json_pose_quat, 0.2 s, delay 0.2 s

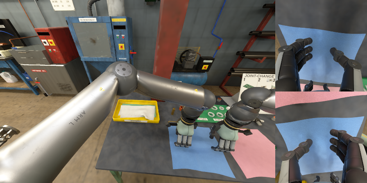R 410 -391 38, -7 1 -100, -100 3 7, 43, tips 0 -31 145, 23 30 147, 0 30 147, -23 30 147. L 413 -201 40, -7 0 -100, 100 -2 -7, 43, tips 0 32 145, 23 -30 147, 0 -29 147, -23 -30 147. Base. Head 6 37. Camera 141 4 561, 79 8 -61, 10 -100 0
{"right": {"position": [0.410, -0.391, 0.038], "rotation": [0.021, 0.696, -0.717, -0.029], "gripper": 0.043, "thumb": [0.000, -0.031, 0.145], "index": [0.023, 0.030, 0.147], "middle": [0.000, 0.030, 0.147], "ring": [-0.023, 0.030, 0.147]}, "left": {"position": [0.413, -0.201, 0.040], "rotation": [0.024, -0.715, -0.698, 0.027], "gripper": 0.043, "thumb": [0.000, 0.032, 0.145], "index": [0.023, -0.030, 0.147], "middle": [0.000, -0.029, 0.147], "ring": [-0.023, -0.030, 0.147]}, "base": [0.000, 0.000, 0.000], "head": [0.098, 0.650]}

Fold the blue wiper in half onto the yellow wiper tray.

{"right": {"position": [0.409, -0.395, 0.033], "rotation": [0.022, 0.696, -0.717, -0.026], "middle": [0.000, 0.030, 0.146]}, "left": {"position": [0.411, -0.205, 0.034], "rotation": [0.022, -0.715, -0.698, 0.028], "gripper": 0.044, "thumb": [0.000, 0.031, 0.145], "index": [0.023, -0.030, 0.146], "middle": [0.000, -0.030, 0.147]}}
